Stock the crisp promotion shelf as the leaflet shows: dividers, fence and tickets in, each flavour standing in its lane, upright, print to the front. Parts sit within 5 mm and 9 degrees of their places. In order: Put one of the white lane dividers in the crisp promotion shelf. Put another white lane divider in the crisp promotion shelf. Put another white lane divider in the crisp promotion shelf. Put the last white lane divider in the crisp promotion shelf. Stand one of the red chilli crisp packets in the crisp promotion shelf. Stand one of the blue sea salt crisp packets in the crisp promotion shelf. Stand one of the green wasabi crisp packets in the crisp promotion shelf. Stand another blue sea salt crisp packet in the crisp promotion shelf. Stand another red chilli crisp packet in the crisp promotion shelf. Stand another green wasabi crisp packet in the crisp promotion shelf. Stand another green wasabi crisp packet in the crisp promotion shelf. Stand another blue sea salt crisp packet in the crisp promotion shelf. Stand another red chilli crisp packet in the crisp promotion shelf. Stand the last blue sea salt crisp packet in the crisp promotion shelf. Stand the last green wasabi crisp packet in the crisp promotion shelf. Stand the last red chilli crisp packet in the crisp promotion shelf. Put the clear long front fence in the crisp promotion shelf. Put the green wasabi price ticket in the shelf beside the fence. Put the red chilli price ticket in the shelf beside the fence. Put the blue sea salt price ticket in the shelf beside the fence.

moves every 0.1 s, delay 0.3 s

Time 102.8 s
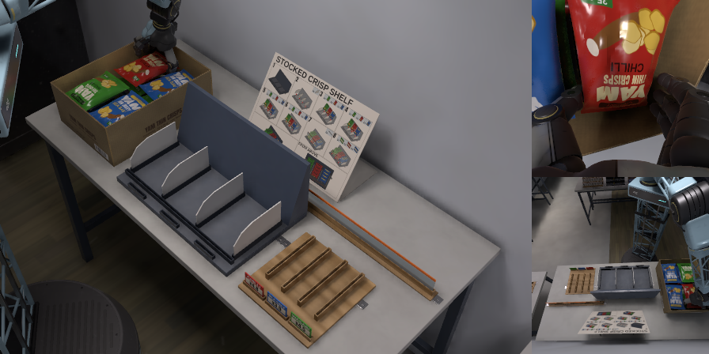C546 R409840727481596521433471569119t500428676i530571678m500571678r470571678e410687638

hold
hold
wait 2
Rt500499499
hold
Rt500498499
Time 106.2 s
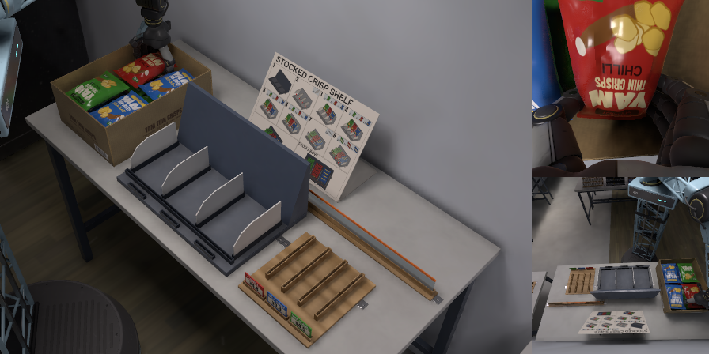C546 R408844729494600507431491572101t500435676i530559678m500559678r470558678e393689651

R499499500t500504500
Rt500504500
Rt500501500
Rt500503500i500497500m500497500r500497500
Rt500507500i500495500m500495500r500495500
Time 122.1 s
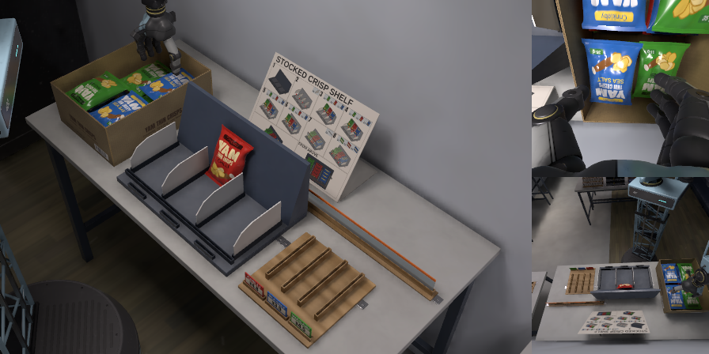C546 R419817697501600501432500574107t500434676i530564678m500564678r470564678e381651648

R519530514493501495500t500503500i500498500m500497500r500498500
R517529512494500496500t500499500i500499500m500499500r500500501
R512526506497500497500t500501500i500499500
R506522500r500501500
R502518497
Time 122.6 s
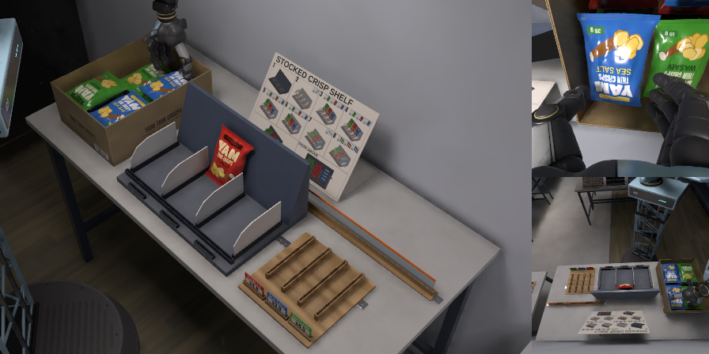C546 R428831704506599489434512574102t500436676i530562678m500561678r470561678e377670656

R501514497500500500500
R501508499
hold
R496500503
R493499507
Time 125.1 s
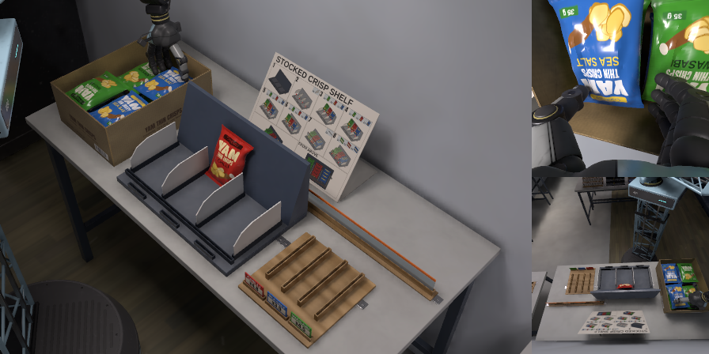C546 R424840712514597480436524573110t500432676i530565678m500565678r470566678e365690663

R505500494502500502500t500496500i500504500m500504500r500504500
R505501494t500499500i500501500m500501500r500501500
R504501494502500501500t500496500i500504500m500504500r500504500
R504500495502500502500t500493500i500507500m500507500r500506500
R503499497t500492500i500507500m500507500r500507500
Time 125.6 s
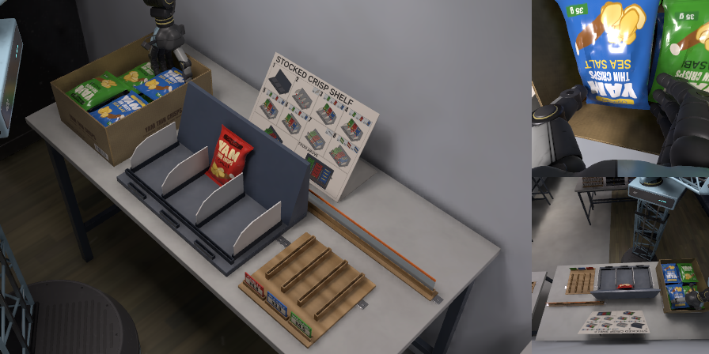C546 R426840709511598483434520573117t500429676i530569678m500569678r470570678e370687661

hold
hold
hold
hold
hold
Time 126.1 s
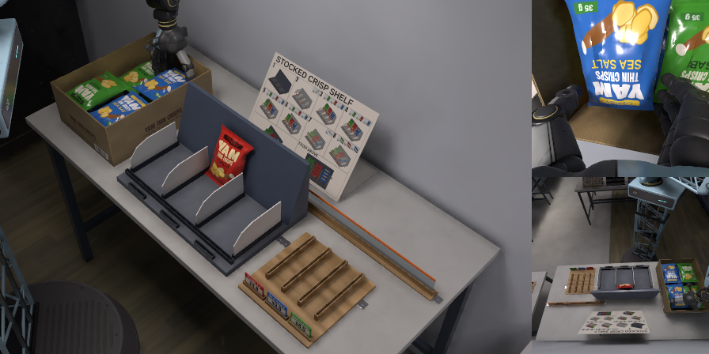C546 R427840708509598485434517573132t500421676i530576679m500576678r470577678e373685660

hold
hold
hold
hold
R500503498503498503500t500501500
R500506496506496506500r500499500
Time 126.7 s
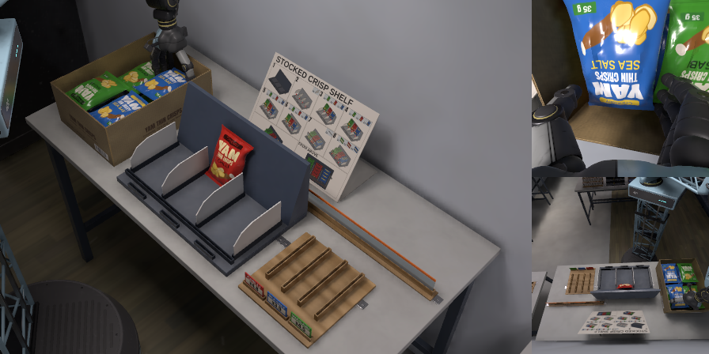C546 R427840708509598485434517573133t500420676i530576679m500576678r470577678e373685660

R501507495507496507500
R500507496507496507500t500501500i500500499m500499500
R498508496507496507500t500503501i500499500
R499507497507496507500t500501500r500499500
R500503498505498505500t500502500m500501500r500501500
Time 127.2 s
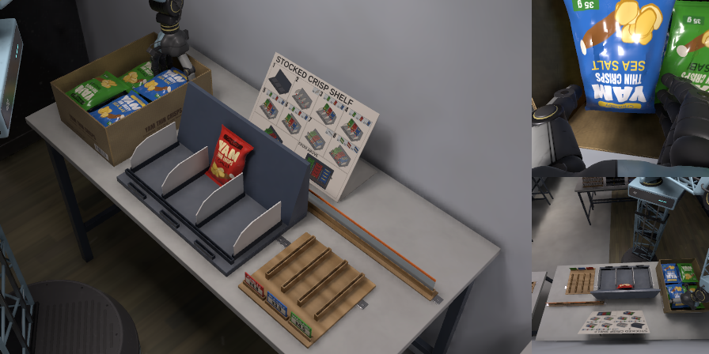C546 R428842707504599491431510571132t500421676i530576679m500576678r470576678e381683656

Rt500502500i500498500m500499500r500499500
R498499502t500500499i500499500
R498500502t500503500i500496500m500496500r500495500
R499500501t500503500i500496500m500496500
R499500500t500505500i500495500m500495500r500494500
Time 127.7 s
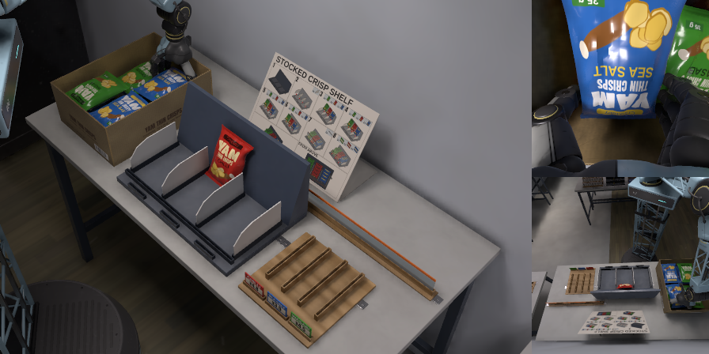C546 R427845706494600501426495567129t500424676i530575678m500576678r470576678e393682650

R498499501t500507500i500496500m500496500r500495500
Rt500509500i500496500m500495500r500495500
R499499501t500508500i500495500m500496500r500495500
R499499501t500507500i500494500m500494500r500495500
R498499501t500506500r500495500
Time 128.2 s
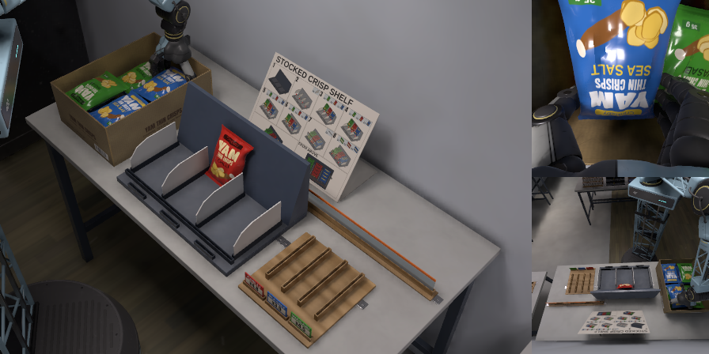C546 R426845707494600501426495568119t500428676i530570678m500570678r470569678e392683650

R498498501t500506500i500495500m500494500r500495500
Rt500506500i500495500r500495500
R499498501t500507500i500494500m500494500r500495500
Rt500506500i500495500r500495500
R498498501t500501500i500495500m500495500r500495500e495499503
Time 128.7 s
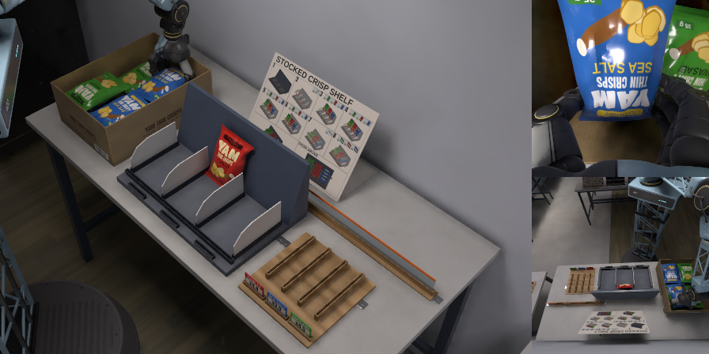C546 R425845707494600501426495567104t500436676i530564678m500564678r470563678e392682651

Ri500495500m500495500r500495500
Rt500501500m500495500r500496500
R500500500i500497500
Rt500503500m500497500
Rt500501500i500499500m500499500
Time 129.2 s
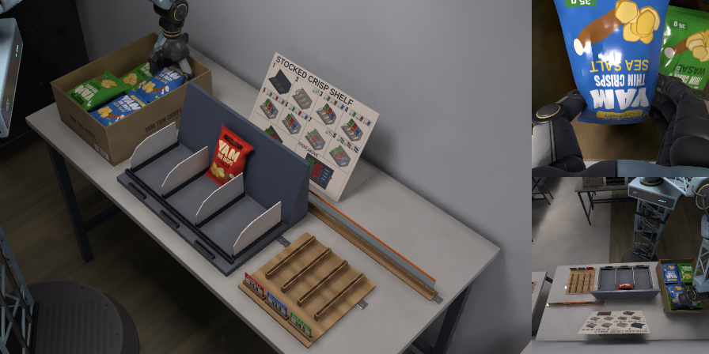C546 R424844708494600501426495567093t500441676i530556678m500557678r470556678e390682651

Rt500504500i500497500m500497500r500497500
Rt500507500i500495500m500496500r500495500
Rt500508500i500495500m500495500r500495500
Rt500508500i500495500m500494500r500495500
Rt500505500i500496500r500496500
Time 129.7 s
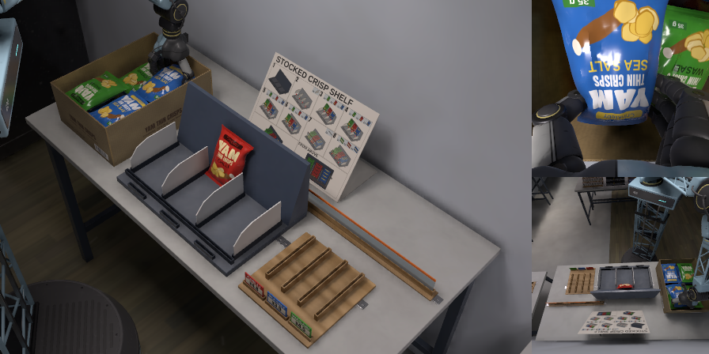C546 R424844708494600501426495567090t500442676i530554678m500555678r470554678e390682652

Rt500503500i500496500m500496500
Ri500496500m500496500r500497500
Rt500501500
hold
hold
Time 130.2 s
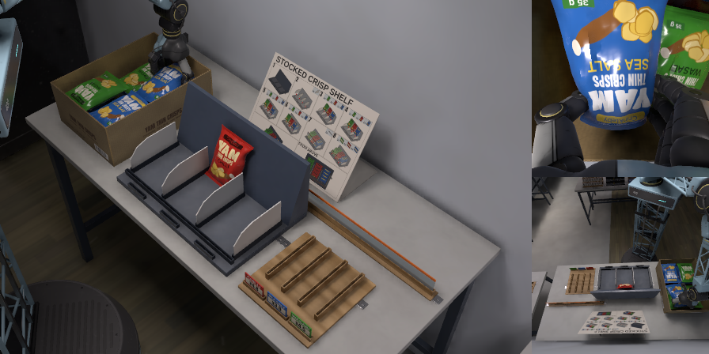C546 R425844708494600501426495567078t500449676i530549678m500550678r470547678e390682652

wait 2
R500495500t500501500
R500488500t500501500
R500480500500499499500t500499500i500499500
R500474499t500499500
R500468500500500498500t500501500
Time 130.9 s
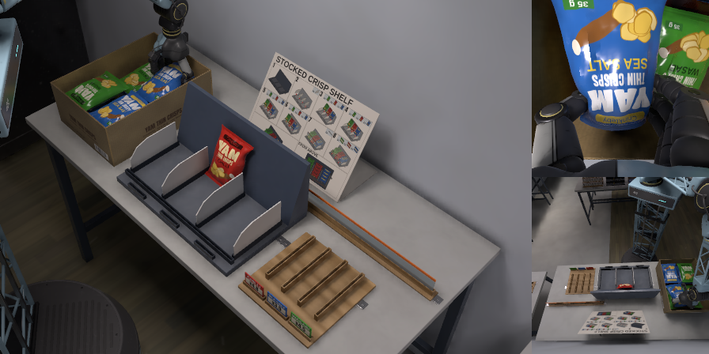C546 R425843708494600501426495568077t500449676i530547678m500549678r470546678e390681651

R500464500499500497500t500501500m500499500
R500465500
R500471500499500498500
R500479499
R499486500500500499500
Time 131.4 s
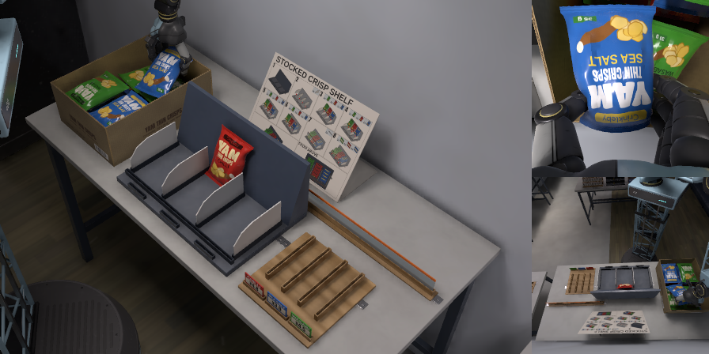C546 R424827708498600501426498567077t500448676i530547678m500548678r470546678e387667651

R500493499
hold
R501499500499500500500
hold
hold
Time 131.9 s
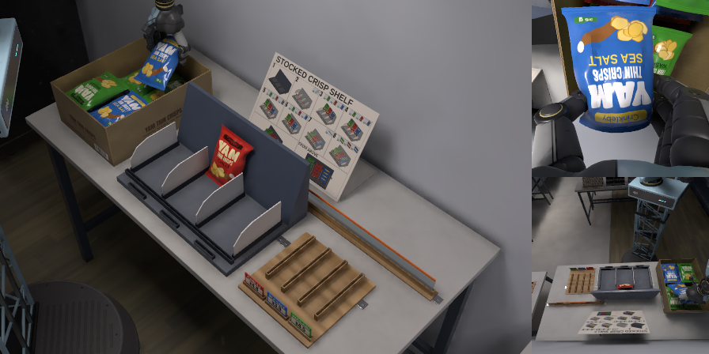C546 R424818708500600501426499567077t500448676i530547678m500548678r470546678e384658650

hold
hold
hold
hold
hold
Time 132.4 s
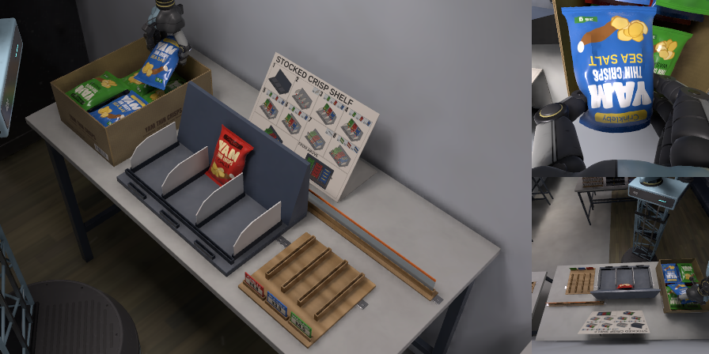C546 R424818708500600500426500567077t500448676i530547678m500548678r470546678e383658650

hold
hold
hold
hold
hold
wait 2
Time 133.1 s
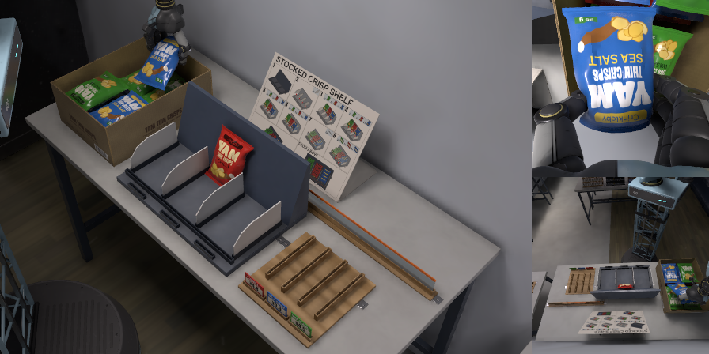C546 R424818708500600500426500567077t500448676i530547678m500548678r470546678e383658650

hold
R502494495500500499500
R505488489500498497500
R510482479498496494500e488479498
R515478468497494491500e482473498
R519475460496490488500e474469498
R523474453495488485500
R525476449495489484500
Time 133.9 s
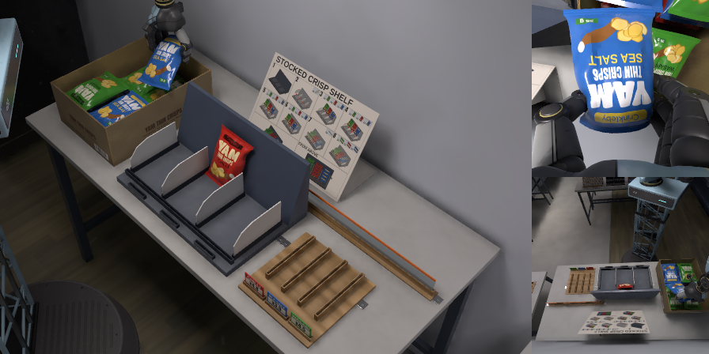C546 R428812701507600499423506564077t500448676i530547678m500548678r470546678e381653649

R526478448496491484500
R527482447499494486500
R527484446502497489500
R529486445505501491500
R530488445508505493500
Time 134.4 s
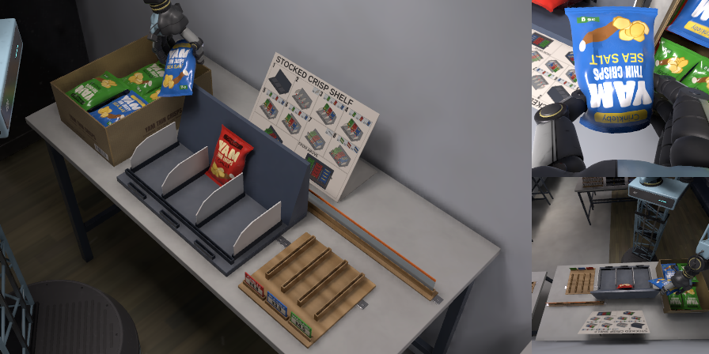C546 R441800675533594497418531548077t500448676i530547678m500548678r470546678e367638648

R529491446510507495500
R529492446511508495500
R529494447511508496500
R528495449512508497500e543494472
R528498450514507498500e545499470
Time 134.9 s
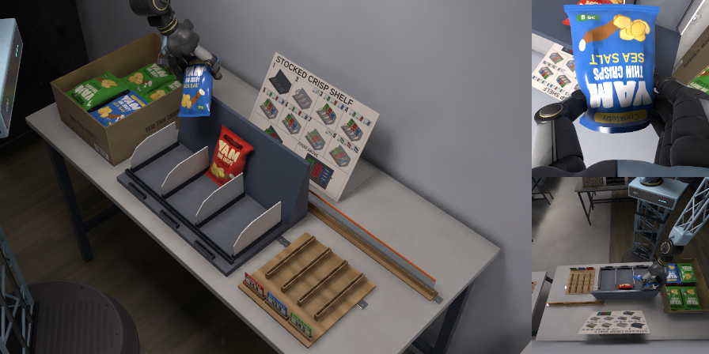C546 R457793645546589507426534558077t500448676i530547678m500548678r470546678e373629641

R528500450516505499500e546505471
R530502448517503500500e546515474
R531504446519502501500e547527479
R529507450519500501500e545538485
R525509456516499499500e543541484
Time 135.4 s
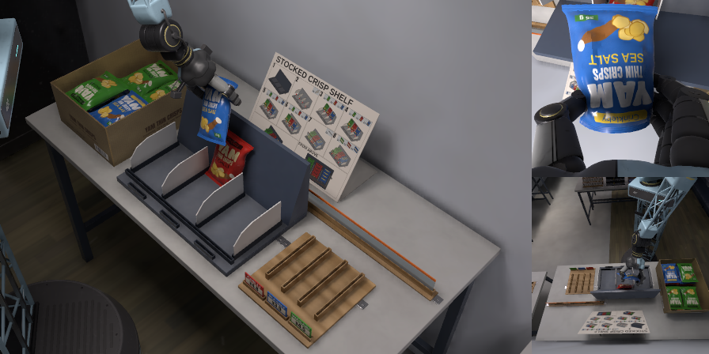C546 R471792620552583520435522573077t500448676i530547678m500548678r470546678e396628625

R523511461514499498500e546537471
R523514462514498498500e549535460
R524518461513497498500e548538454
R523521463512496498500e544541453
R519522470510496498500e536540458
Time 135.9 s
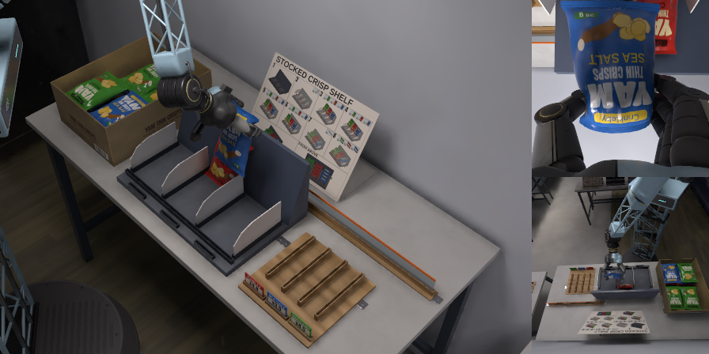C546 R487796593552571547435497576076t500448676i530547678m500548678r470546678e420645613

R514525479508497498500e527538467
R509532490e517539483
R505539500
R505542506
R506538506
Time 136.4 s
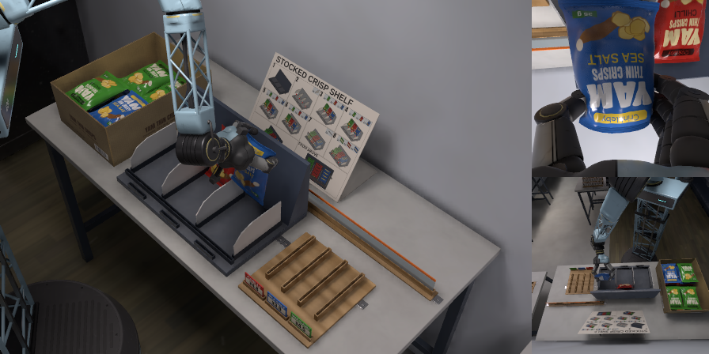C546 R497808577551560562431485571076t500448676i530547678m500548678r470546678e441666591

R505528504
R503517503
R502508502
R501503501
R500501500
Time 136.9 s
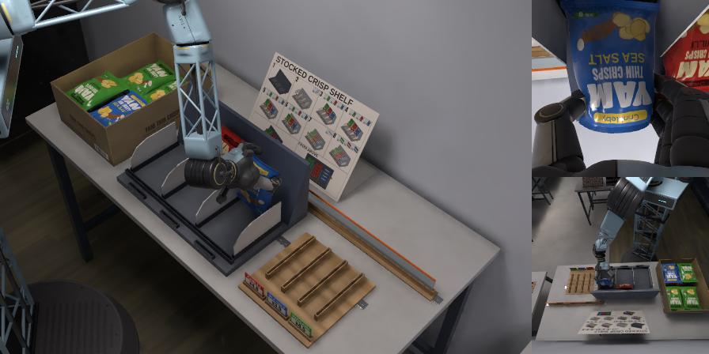C546 R500827580551559563430485570076t500448676i530547678m500548678r470546678e445684588

hold
hold
hold
hold
R502505503
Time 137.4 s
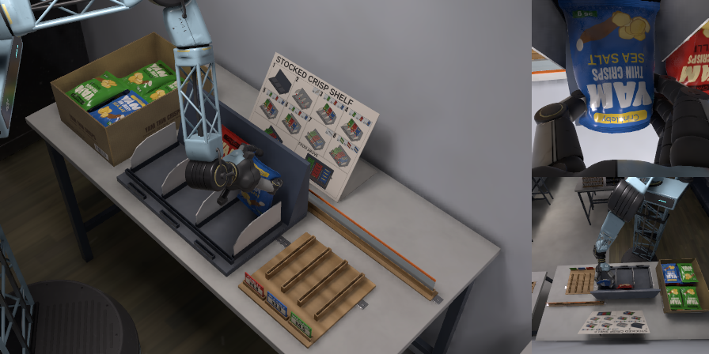C546 R501829580551560562431486571076t500448676i530547678m500548678r470546678e445686588

R505510506498499500500
R505512506
R503510504499499500500
R501507502
R501505501
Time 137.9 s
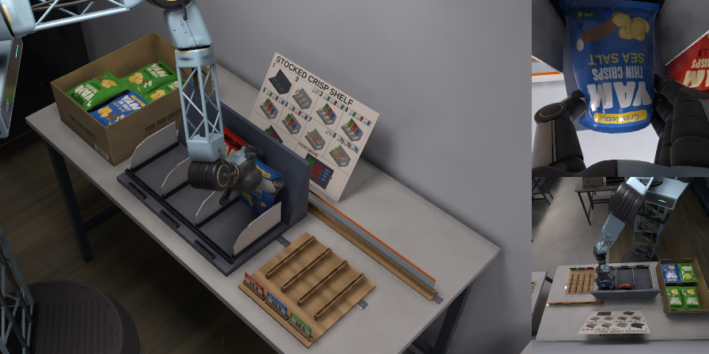C546 R502831582550560562430486570076t500448676i530547678m500548678r470546678e445688589

R501503501t500498500i500502500m500502500r500503501
Rt500494500i500508500m500508500r500509501
Rt500491500i500511500m500511500r500513501
Rt500491500i500510500m500509500r500514501
Rt500493500r500514500
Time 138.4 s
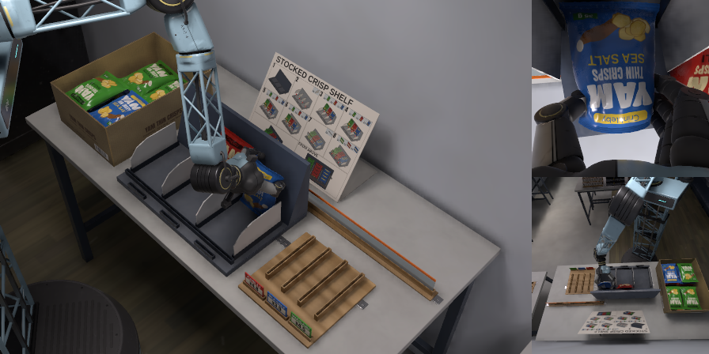C546 R502834582550560563429486569078t500447676i530549678m500549678r470546678e446691589

Rt500496500r500514500
Rt500499500r500512500
Rm500501500r500510500
Rt500498500i500503500m500504500r500511499
R500499501
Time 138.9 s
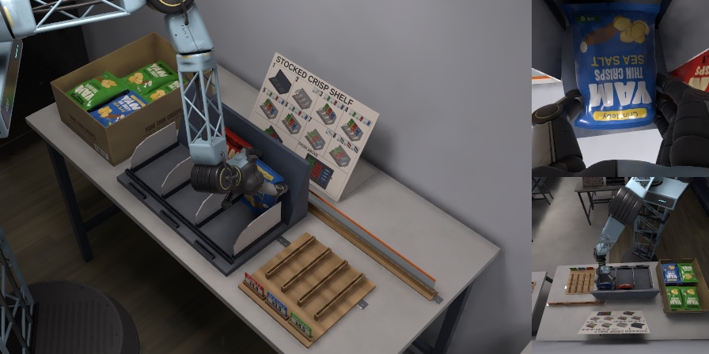C546 R503834582550560562429487570098t500437676i530560678m500559678r470558678e446691589

hold
Rt500498500i500502500r500499500
Rt500496500i500504500m500503500r500497501
R499499499r500496501
hold
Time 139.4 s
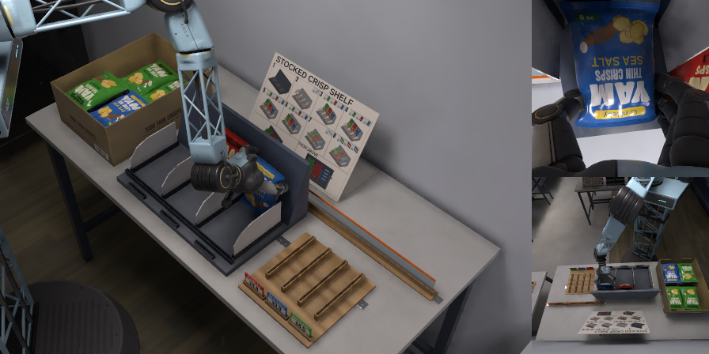C546 R503834583550561562429487570103t500436676i530562678m500562678r470570677e445691589

Rt500498500m500502500r500499500
Rt500496500i500503500m500504500r500502500
R500499499t500498500i500502500m500502500r500501500
R499498499t500495500i500505500m500505500r500504500
Rr500504500
